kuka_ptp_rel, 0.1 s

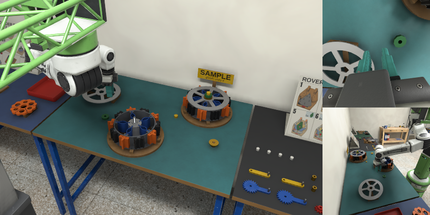R joints -70 80 107 85 -82 -73 53, 774 208 115, -1 0 -100, -94 -34 1, 25. Torso joints 537. Base. Camera -287 -543 984, 73 32 -60, 40 -92 0

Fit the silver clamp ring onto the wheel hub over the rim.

PTP_REL {A1 2.94, A2 -0.89, A3 -1.50, A4 -7.33, A5 -0.91, A6 -0.32, A7 4.58}
